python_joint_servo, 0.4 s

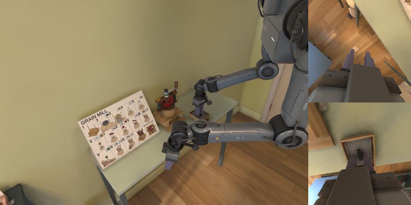R joints -12 -5 5 83 12 -69 19, 326 -255 50, 0 0 -100, -60 -80 0, 25. L joints -8 -1 3 97 3 -74 -3, 435 270 167, 26 2 -97, 6 -100 0, 34. Torso joints 705. Base. Camera 300 790 908, 25 -77 -59, -96 -25 -9
right.servo_j([-0.210, -0.093, 0.079, 1.441, 0.217, -1.213, 0.340])
right.gripper.move(0.025)
left.servo_j([-0.146, -0.024, 0.061, 1.695, 0.051, -1.285, -0.053])
left.gripper.move(0.034)
torso.move(0.705)
base.move(0.000, 0.000, 0.000)

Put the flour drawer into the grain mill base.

right.servo_j([-0.248, -0.068, 0.036, 1.525, 0.195, -1.265, 0.294])
